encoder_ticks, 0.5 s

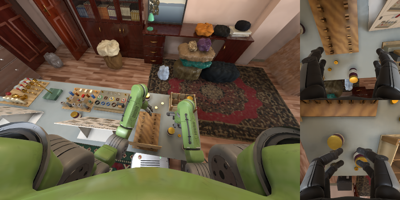R joints -1 -49 71 77 41 -122 49, 361 -194 136, 1 -1 -100, 99 -10 1, 33, tips 18 -24 147, 18 24 147, -18 24 146, -18 -25 146. L joints -20 -9 37 86 118 150 34, 437 66 167, 0 0 -100, 25 97 0, 126, tips 18 74 147, 18 -74 147, -18 -74 147, -18 74 147. Torso joints 837. Base. Camera 100 1 873, 52 1 -85, 2 -100 0
2036,1488,2861,2921,2520,664,2604,33,18,-24,147,18,24,147,-18,24,146,-18,-25,146,1818,1947,2468,3023,3393,3754,2436,126,18,74,147,18,-74,147,-18,-74,147,-18,74,147,837,0,0,2048

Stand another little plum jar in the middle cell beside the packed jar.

1953,1436,2777,3006,2487,731,2650,33,18,-24,147,18,24,147,-18,24,146,-18,-25,146,1818,1933,2502,3006,3386,3762,2429,126,18,74,147,18,-74,147,-18,-74,147,-18,74,147,831,0,0,2048
